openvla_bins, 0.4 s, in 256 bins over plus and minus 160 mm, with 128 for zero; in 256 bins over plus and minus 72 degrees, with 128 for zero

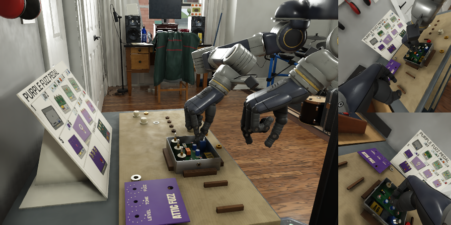R 82 66 731, -4 94 34, -94 8 -33, 0, tips 14 39 125, 18 50 125, 7 44 67, -10 41 60, -22 40 54. L 187 56 547, -4 94 35, 96 12 -23, 12, tips 15 -28 125, 15 -66 126, 6 -44 74, -10 -40 66, -21 -39 60. Base. Camera 405, 1 -94 -34

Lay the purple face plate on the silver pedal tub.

125 127 124 127 128 128 0 128 126 128 128 131 128 128 128 130 128 127 130 129 128 130 121 130 124 129 126 126 65 128 136 128 128 119 128 128 128 128 128 128 128 128 128 128 128 128 128
